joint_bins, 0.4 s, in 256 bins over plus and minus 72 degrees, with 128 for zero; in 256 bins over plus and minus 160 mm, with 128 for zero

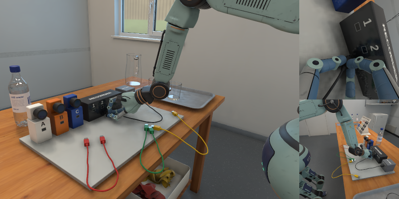R joints 9 62 96 -36 -44 71, 658 -6 35, 78 29 -55, 56 -72 42, 5, tips 0 -15 144, 3 1 138, -9 9 143. Torso joints 291. Base. Camera 95 548 389, 52 -78 -34, -82 -56 5

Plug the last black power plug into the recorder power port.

129 124 133 128 127 127 0 128 123 132 133 131 134 122 130 134 128 128 128 128
